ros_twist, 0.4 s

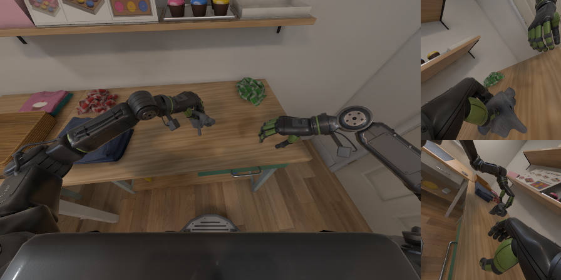R 389 -223 993, 9 29 -95, 27 91 31, 52, tips 15 13 124, 21 80 125, 4 81 126, -12 81 122, -28 82 109. L 508 44 1020, 28 -30 -91, -60 68 -41, 8, tips 18 -33 125, 20 -58 127, 2 -54 126, -12 -49 121, -28 -49 110. Base. Head 0 54. Camera 95 -1 1420, 58 0 -81, 0 -100 0

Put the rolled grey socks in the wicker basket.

right_twist: {linear: {x: 0.000, y: 0.000, z: 0.000}, angular: {x: 0.00, y: 0.00, z: 0.00}}
right_gripper: {position: 0.052}
right_thumb: {thumb_x: 0.000, thumb_y: 0.000, thumb_z: 0.000}
right_index: {index_x: 0.000, index_y: 0.000, index_z: 0.000}
right_middle: {middle_x: 0.000, middle_y: 0.000, middle_z: 0.000}
right_ring: {ring_x: 0.000, ring_y: 0.000, ring_z: 0.000}
right_little: {little_x: 0.000, little_y: 0.000, little_z: 0.000}
left_twist: {linear: {x: 0.004, y: 0.117, z: 0.033}, angular: {x: 0.00, y: 0.00, z: 0.41}}
left_gripper: {position: 0.000}
left_thumb: {thumb_x: 0.000, thumb_y: 0.000, thumb_z: 0.000}
left_index: {index_x: 0.000, index_y: 0.000, index_z: 0.000}
left_middle: {middle_x: 0.000, middle_y: 0.000, middle_z: 0.000}
left_ring: {ring_x: 0.000, ring_y: 0.000, ring_z: 0.000}
left_little: {little_x: 0.000, little_y: 0.000, little_z: 0.000}
cmd_vel: {linear: {x: 0.000, y: 0.000}, angular: {z: 0.000}}
head: {pan: 0.00, tilt: 0.00}
